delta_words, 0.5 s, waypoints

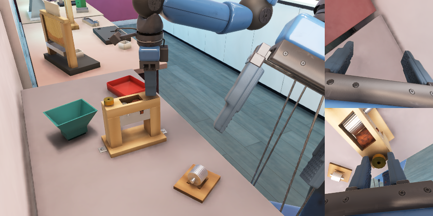R -34 344 685, 0 100 0, 0 0 100, 34. L 107 183 229, -50 81 -30, -85 -40 34, 94. Base. Camera 504, 0 51 86, 100 1 0

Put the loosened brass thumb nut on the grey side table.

R down 1 cw 62 L right 0 B500500500
